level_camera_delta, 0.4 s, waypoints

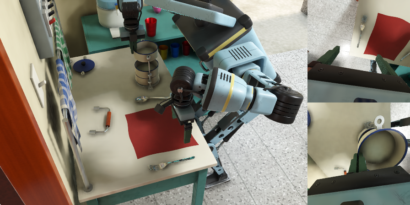R -122 827 1230, -1 100 0, 98 1 21, 3. L 69 801 712, 0 100 0, -28 0 96, 110. Base. Camera 1145, -2 69 72, 100 3 0

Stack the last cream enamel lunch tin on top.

R500511500500500499497
